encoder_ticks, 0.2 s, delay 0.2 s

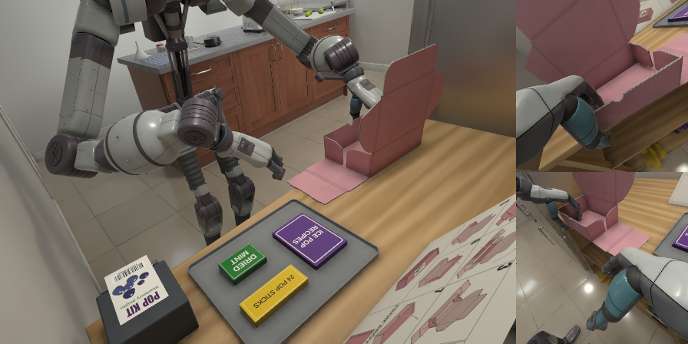R joints 28 37 -24 113 69 -82 24, 502 -110 908, -52 39 -76, 82 47 -32, 104, tips 21 -4 153, 30 120 155, 6 120 154. L joints 30 43 -31 116 23 -69 37, 644 228 899, 9 -1 -100, -99 10 -9, 56, tips 22 -20 153, 30 -96 155, 6 -96 154. Torso joints 546. Base. Camera 1120 -558 1363, -68 49 -54, 65 75 -14
2361,2469,1776,3331,2837,1113,2324,104,21,-4,153,30,120,155,6,120,154,2390,2538,1700,3366,2310,1259,2464,56,22,-20,153,30,-96,155,6,-96,154,546,0,0,2048

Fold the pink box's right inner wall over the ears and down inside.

2353,2463,1798,3246,2972,1145,2056,104,21,-4,153,30,121,155,6,120,154,2393,2537,1697,3360,2318,1254,2461,55,22,-20,153,30,-96,155,7,-94,155,546,0,0,2048
